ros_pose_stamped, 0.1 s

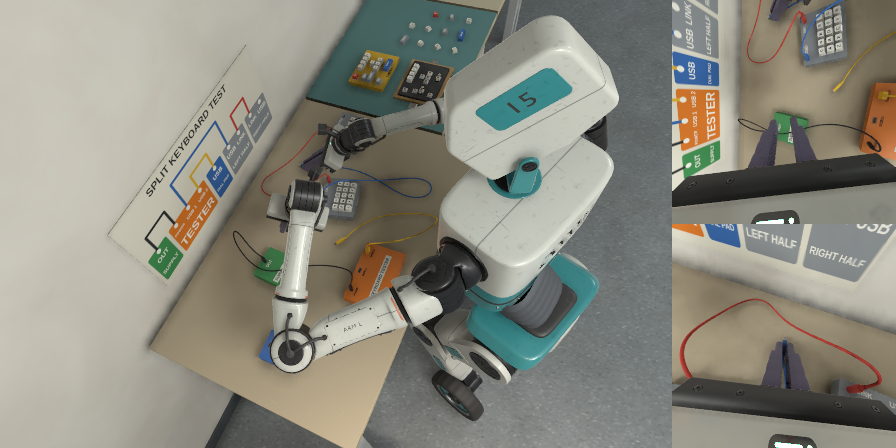R 652 117 817, 60 40 -69, 55 -83 0, 7. L 439 331 970, 40 9 -91, -75 -55 -38, 24. Base. Camera -163 544 2017, 43 -25 -87, -69 -71 -14
right_pose: {position: {x: 0.6524, y: 0.1174, z: 0.8170}, orientation: {x: -0.881, y: -0.267, z: -0.375, w: 0.112}}
right_gripper: {position: 0.0073}
left_pose: {position: {x: 0.4386, y: 0.3314, z: 0.9704}, orientation: {x: -0.864, y: 0.457, z: -0.159, w: 0.135}}
left_gripper: {position: 0.0237}
base: {forward: 0.0000, left: 0.0000, turn_left: 0.000}

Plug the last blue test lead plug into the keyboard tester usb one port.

right_pose: {position: {x: 0.6535, y: 0.1162, z: 0.8161}, orientation: {x: -0.881, y: -0.266, z: -0.374, w: 0.110}}
right_gripper: {position: 0.0000}
left_pose: {position: {x: 0.4388, y: 0.3314, z: 0.9703}, orientation: {x: -0.864, y: 0.457, z: -0.159, w: 0.135}}
base: {forward: 0.0001, left: 0.0000, turn_left: 0.000}
